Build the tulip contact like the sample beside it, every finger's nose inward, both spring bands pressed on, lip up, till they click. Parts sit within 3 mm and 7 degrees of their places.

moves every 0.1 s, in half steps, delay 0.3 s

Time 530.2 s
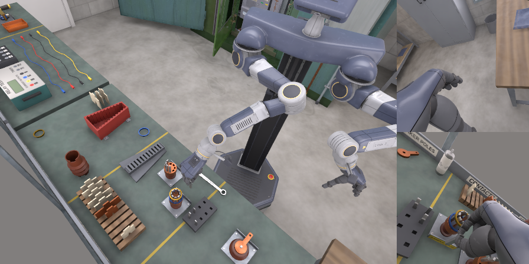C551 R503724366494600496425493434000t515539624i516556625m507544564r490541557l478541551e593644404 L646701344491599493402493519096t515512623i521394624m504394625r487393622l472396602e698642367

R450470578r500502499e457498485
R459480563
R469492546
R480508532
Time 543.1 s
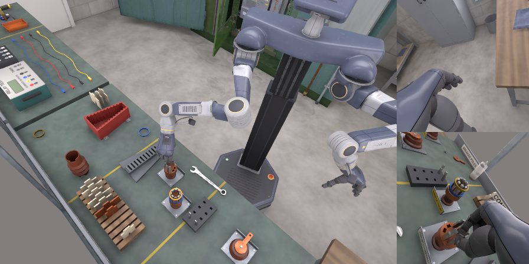C551 R483734392499600493493493401000t516539624i516555625m506545563r490543556l478542551e548660400 L646701344491599493402493519096t515512623i521394624m504394625r487393622l472396602e698642367

Rt500501500i500499500
Rt500499500i500501500
Rt500498500i500502500
Rt500497500i499503500
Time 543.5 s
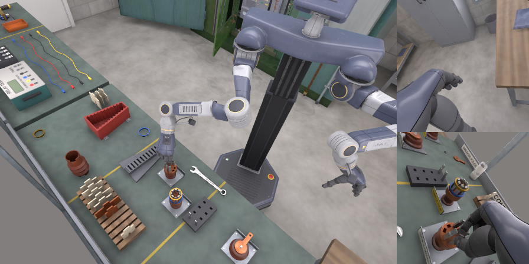C551 R483734392499600493493493401000t516538624i516556626m506545563r490543556l478542551e548660400 L646701344491599493402493519096t515512623i521394624m504394625r487393622l472396602e698642367

Rt500497500
Ri500503500m500500501r500500501l500500501
Rm500499505r500499502l501498503
Rt500499500i500502500m500499504r500498506l501497504
Rm500499507r500499504l500499504
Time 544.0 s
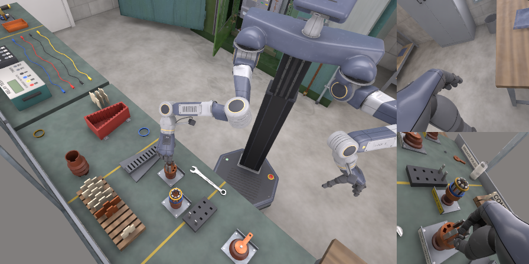C551 R483734392500600493493493401003t515534624i516559626m506545563r490543556l478542551e548660400 L646701344491599493402493519096t515512623i521394624m504394625r487393622l472396602e698642367

R501494502m500500504l500500503
R501480502m500501504r500500502l500500503e499484498
R501466498m500500502e505478497
R506460490500504500500m500500502r500500502e515472494
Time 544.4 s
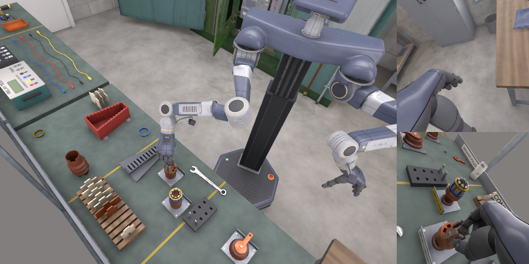C551 R483734392500600493493493401004t515534624i516561626m506543569r490541561l478540556e548660400 L646701344491599493402493519096t515512623i521394624m504394625r487393622l472396602e698642367

R511466480500510500500m500500502r500500502l501500501
R516478467500514500500m500500502r500500502l501500501
R522490453500518500500l501500501
R530500434500526500500r500499501
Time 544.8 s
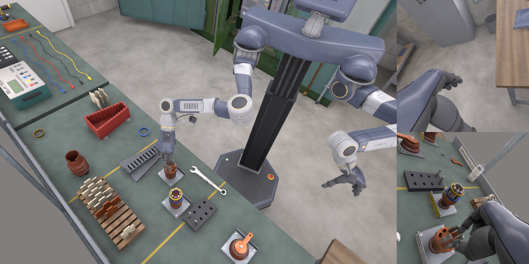C551 R484727390499600493489493401004t515533624i516561626m506544572r490541564l478539558e551654399 L646701345491599493402493519096t515512623i521394624m504394625r487393622l472396602e698642367

R536504420500534500500r500499501e582482499
R540506411500538500500e582476503
R541506406500538500500e579482508
R542508404501540502500e567484509
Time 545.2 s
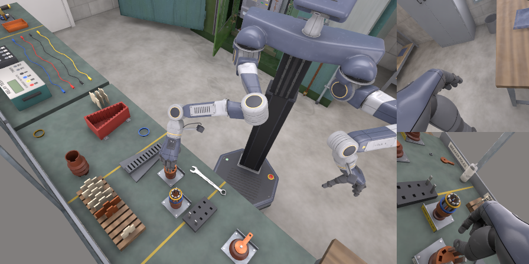C551 R490726376498600494470493405004t515533624i516561626m506544574r490540565l479539559e566651398 L646701344491599493402493519096t515512623i521394624m504394625r487393622l472396602e698642367

R542512408501540502500e548480510 Le498496499
R537518415498536501500e527482507
R531524421498532501500
R526528433499528502500
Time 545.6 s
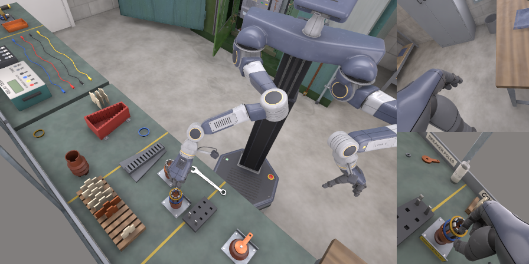C551 R499728355497600495444494417004t515533624i516561626m506544574r490540566l479539559e580646400 L647701344491599493402493519096t515512623i521394624m504394625r487393622l472396602e698641367

R521532447499524502500
R516536467498516501500
R509534481498510501500
R502534493500506500500
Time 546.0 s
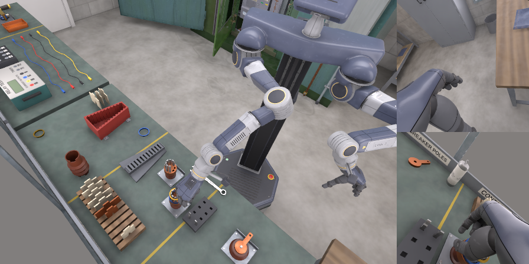C551 R505734341495600495430493429004t515533624i516561626m506544574r490540566l479539559e581646400 L646701344491599493402493519096t515512623i521394624m504394625r487393622l472396602e698642367

R499536498
R499532502
R499522504e490516501
R499510504e494506502
